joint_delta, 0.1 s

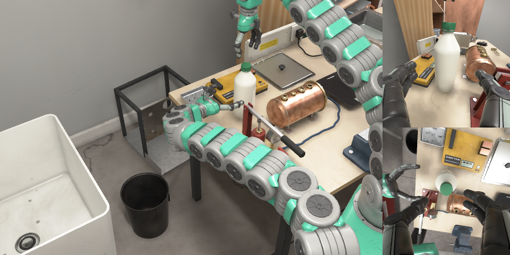R joints 46 18 -14 2 17 38 80, 693 -478 310, 0 0 -100, -11 -99 0, 67, tips 0 -43 145, 12 41 146, -12 41 146. L joints -45 28 18 8 78 27 -23, 706 -367 158, -12 -98 -17, -99 12 0, 114, tips 0 66 146, 12 -65 146, -12 -65 146. Camera 28 722 1176, 46 -58 -68, -81 -59 -4

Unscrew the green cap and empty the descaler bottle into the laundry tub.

R466495518513481490539494t500504500i500496500m500496500 L498502495498509497505492t500495500i500505500m500505500
